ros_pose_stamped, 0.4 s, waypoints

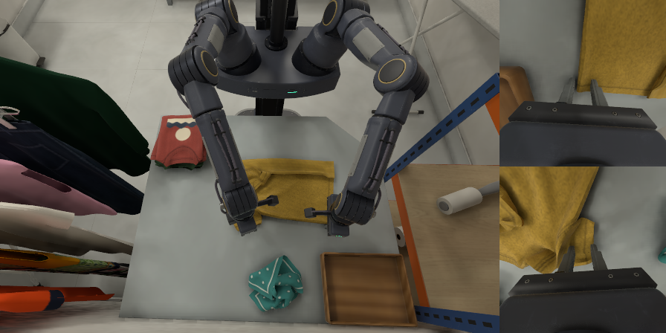R 645 -102 15, 1 1 -100, 93 37 1, 30. L 635 162 14, -9 0 -100, -99 6 9, 30. Base. Camera 829 -65 817, -42 -3 -91, -3 100 -2
right_pose: {position: {x: 0.6452, y: -0.1025, z: 0.0150}, orientation: {x: 0.563, y: 0.826, z: 0.004, w: 0.001}}
right_gripper: {position: 0.0298}
left_pose: {position: {x: 0.6354, y: 0.1623, z: 0.0142}, orientation: {x: 0.686, y: -0.726, z: -0.032, w: 0.032}}
left_gripper: {position: 0.0296}
base: {forward: 0.0000, left: 0.0000, turn_left: 0.000}

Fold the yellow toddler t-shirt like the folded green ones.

right_pose: {position: {x: 0.6430, y: -0.1037, z: 0.0115}, orientation: {x: 0.560, y: 0.828, z: 0.001, w: 0.000}}
right_gripper: {position: 0.0248}
left_pose: {position: {x: 0.6332, y: 0.1624, z: 0.0101}, orientation: {x: 0.686, y: -0.726, z: -0.034, w: 0.031}}
left_gripper: {position: 0.0252}
base: {forward: 0.0000, left: 0.0001, turn_left: 0.000}
